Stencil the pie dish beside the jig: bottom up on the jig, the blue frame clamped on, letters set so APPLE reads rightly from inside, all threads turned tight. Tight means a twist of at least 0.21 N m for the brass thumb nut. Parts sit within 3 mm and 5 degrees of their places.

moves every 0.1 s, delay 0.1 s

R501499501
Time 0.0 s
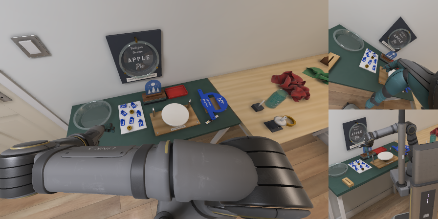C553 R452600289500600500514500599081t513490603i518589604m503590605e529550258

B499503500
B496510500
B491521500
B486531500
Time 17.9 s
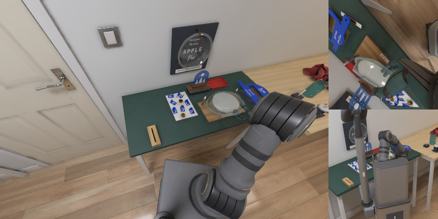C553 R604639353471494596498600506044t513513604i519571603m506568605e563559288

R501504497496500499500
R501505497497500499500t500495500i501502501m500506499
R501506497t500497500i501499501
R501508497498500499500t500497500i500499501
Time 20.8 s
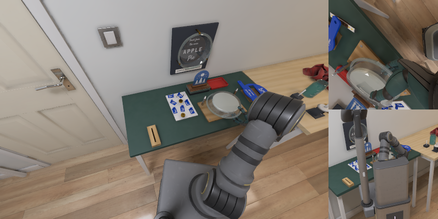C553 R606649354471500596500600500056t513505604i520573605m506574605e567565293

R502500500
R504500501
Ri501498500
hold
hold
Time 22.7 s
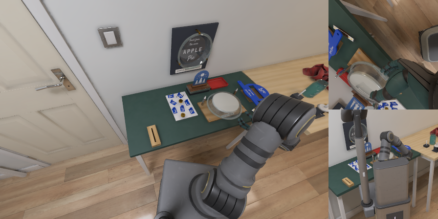C553 R610644344472500596501600500055t513505604i520572605m506574605e567562289

R500475499
hold
hold
hold
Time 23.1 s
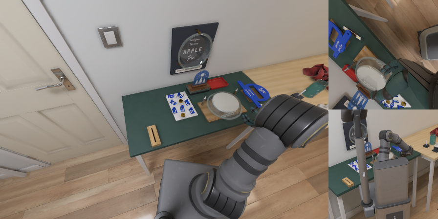C553 R611635343472500596501600500056t513505604i520573605m506574605e563557284

hold
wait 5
B501498500
B504492500
B508483500
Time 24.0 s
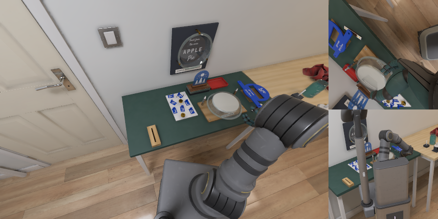C553 R611634343471500596501600500056t513505604i520573605m506574605e563557284

B513473500
R502501501 B517464500
B521457501
B524450501
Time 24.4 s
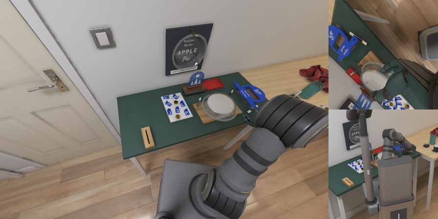C553 R611634343472500596501600500056t513505604i520573605m506574605e564557284

B527445501
B529441500
B530438500
B530436501
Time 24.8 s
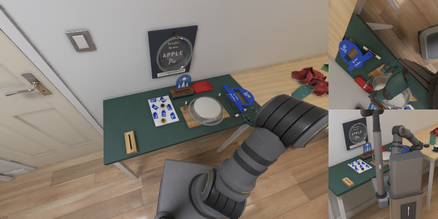C553 R611634343472500596501600500056t513505604i520573605m506574605e563557284

B531436501
B530437501
B529440500
B527444500
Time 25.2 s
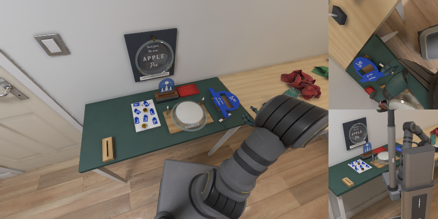C553 R611634343471500596501600500056t513505604i520573605m506574605e563557283

B524450500
B521457501
B517464501
B513472500
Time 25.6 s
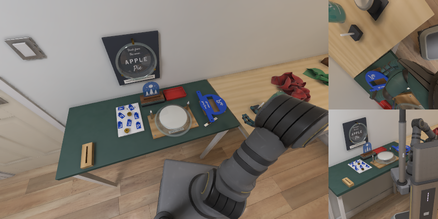C553 R610635343471500596500600500056t513505604i520573605m506574605e562557283

B509481500
B505491500
hold
hold
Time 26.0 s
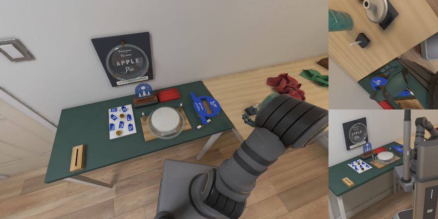C553 R610635343471500596500600500056t513505604i520573605m506574605e562557283

hold
hold
R497499506495495498500t500499500i500501500m500501500
R492498512489489496500t500493500i500507500m500506500
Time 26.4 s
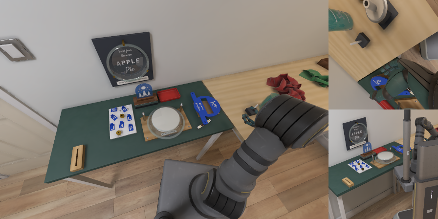C553 R611634343471500596501600500056t513505604i520573605m506574605e563557283

R486497521481481492500t500489500i500511500m500511500
R482497528475475488500
R479496533471470483500
R478497536471468479500
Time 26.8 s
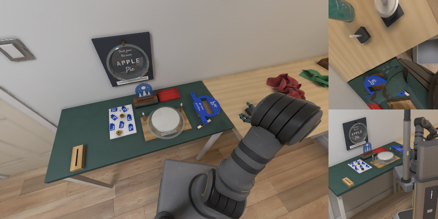C553 R607634348457517589508599485075t512496605i520583605m506583605e561558286

R477498536472467476500
R477500536474467474500
R476503535476467472500
R476505533479467470500
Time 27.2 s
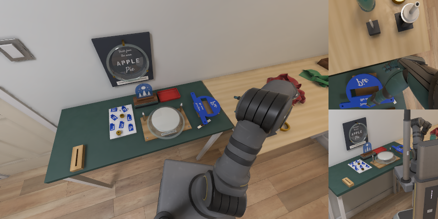C553 R599635358439553559539585464078t512494604i520584605m506585605e556561294

R476508532482467468500
R476510530485467467500
R477514529488467465500
R477516527491467464500
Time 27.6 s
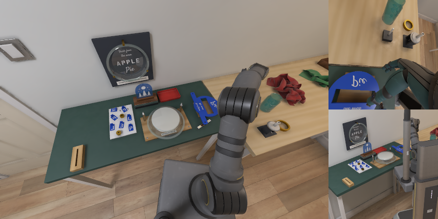C553 R592638366447582522576558469078t512494604i520584605m506585605e548567302

R478519525495467464500e452513507
R479520522498468465500
R482520517500472470500
R486517513501478476500
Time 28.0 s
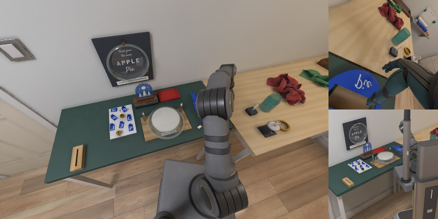C553 R586644374478598501597522497078t512494604i520584605m506585605e534571305

R492511507501485485500
R496506504501492492500
hold
hold
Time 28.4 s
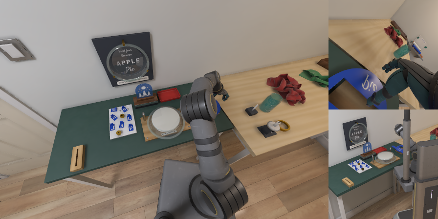C553 R584649377499600499599501517078t512494604i520584605m506585605e525574305

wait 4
R501500499
hold
hold
hold
R501509500
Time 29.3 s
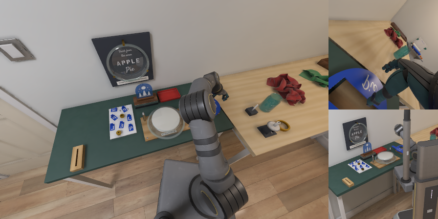C553 R584649377500600500598500517078t512494604i520584605m506585605e524574305

R500519500
R500528500500501500500
R500529500
R501521500501501501500
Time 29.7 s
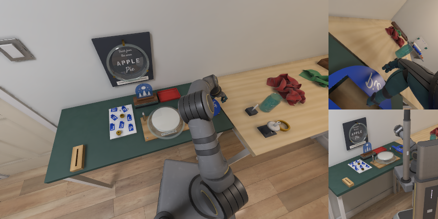C553 R583655377500600500599500517078t512494604i520584605m506585605e524576306

R501512500
hold
R500501500500500500500t500503500i500497500m500497500
Rt500509500i500492500m500491500
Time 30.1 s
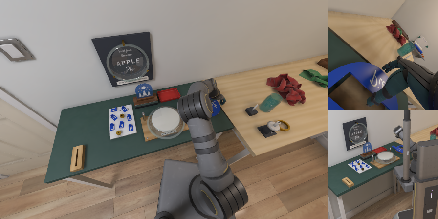C553 R583659377499600500599501516078t512494604i520584605m506585605e524578308

Rt500512500i500488500m500487500
Rt500501500i501500500m500499500
Rt500506500i500498500m500498500
Rt501515501i499495501m500495500
R501499500t501521499i499490500m499490499
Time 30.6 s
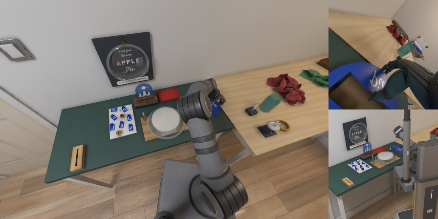C553 R583659377499600500599500516063t513502605i520578606m506577605e524578308

R501495500t501518499i499490500
R501490500m500490499
R501486500
R500485500
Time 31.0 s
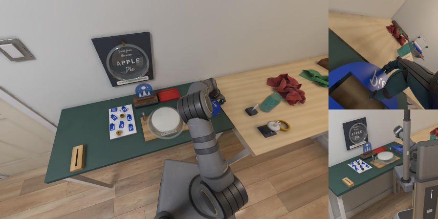C553 R583658377500600500599500516059t513504605i520576606m505576605e524578308

R500488499t500518498
hold
hold
hold
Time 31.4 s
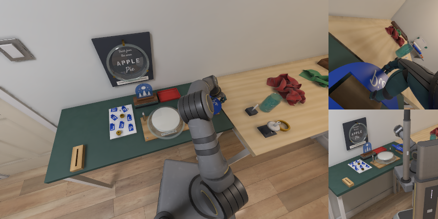C553 R583654377500600500599500517059t513504605i520576606m505576605e524576306

R501499500
hold
R501498500
R501488500
R501475500
